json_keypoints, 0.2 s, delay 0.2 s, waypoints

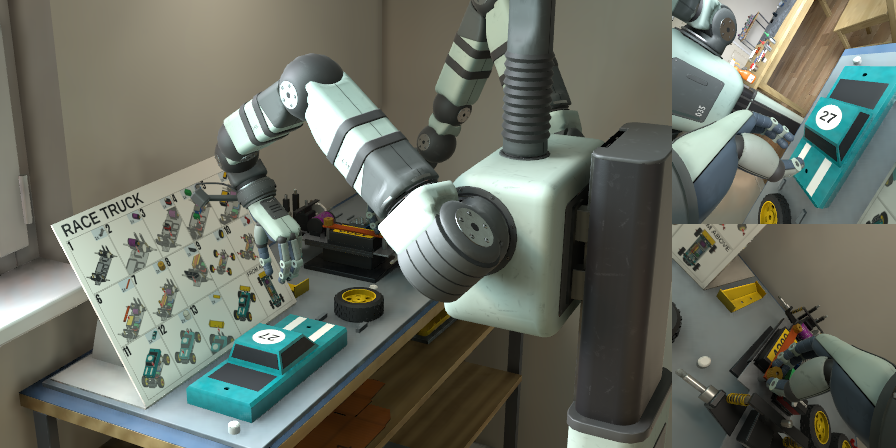R 419 -301 110, 0 1 -100, 100 -4 0, 12, tips 12 27 104, 20 52 105, 6 51 105, -9 34 53. L 434 52 150, 0 -1 -100, 97 -24 1, 24, tips 13 -21 104, 20 -57 106, 5 -57 106, -9 -34 55. Base. Camera -377 1283 772, 46 -82 -35, -87 -49 -1
{"right": {"points": [419.0, -301.6, 230.0, 403.2, -300.2, 110.0, 434.9, -301.6, 110.0], "thumb": [12.2, 26.9, 104.1], "index": [20.0, 51.6, 105.1], "middle": [5.7, 51.1, 104.7], "ring": [-8.6, 34.0, 53.1]}, "left": {"points": [433.3, 53.6, 270.1, 454.8, 46.6, 150.2, 412.3, 57.4, 150.0], "thumb": [12.6, -21.0, 104.2], "index": [19.6, -57.5, 105.6], "middle": [5.2, -57.5, 105.6], "ring": [-8.7, -34.1, 55.3]}, "base": [0.0, 0.0, 0.000]}

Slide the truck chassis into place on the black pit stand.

{"right": {"points": [423.8, -301.4, 230.5, 413.8, -300.1, 110.5, 433.8, -301.0, 110.5], "thumb": [13.7, 37.6, 100.7], "index": [18.9, 45.5, 103.1], "middle": [4.7, 46.0, 102.7], "ring": [-8.6, 34.0, 51.6]}, "left": {"points": [433.1, 53.9, 270.2, 455.1, 46.9, 150.3, 411.7, 57.6, 150.0], "thumb": [13.2, -21.1, 104.2], "index": [19.6, -58.0, 105.5], "middle": [5.2, -58.3, 104.7], "ring": [-8.7, -34.1, 55.4]}}
